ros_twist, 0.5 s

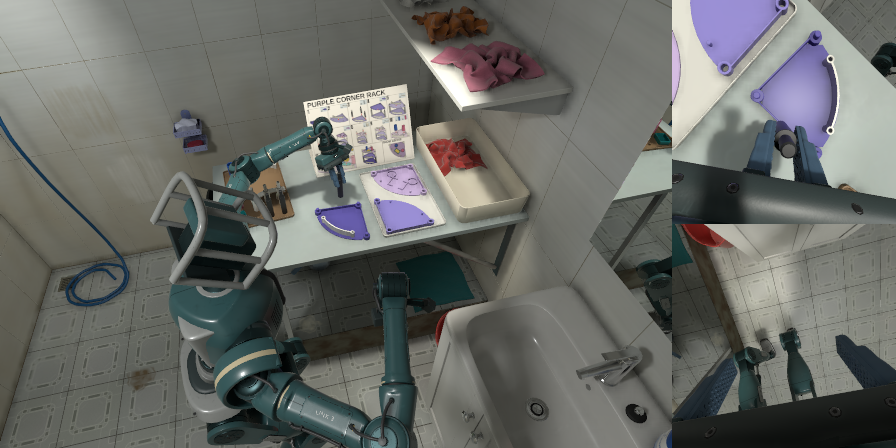R 381 -202 182, 0 0 -100, -18 -98 0, 110. L 495 424 136, 11 -34 -94, -94 -33 1, 20. Base. Camera 118 -654 1165, 21 64 -74, 93 -37 -6

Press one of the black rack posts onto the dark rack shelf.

right_twist: {linear: {x: 0.000, y: 0.000, z: 0.000}, angular: {x: 0.00, y: 0.00, z: 0.00}}
right_gripper: {position: 0.110}
left_twist: {linear: {x: 0.090, y: -0.023, z: -0.042}, angular: {x: -0.02, y: -0.01, z: -0.01}}
left_gripper: {position: 0.000}
cmd_vel: {linear: {x: 0.000, y: 0.000}, angular: {z: 0.000}}
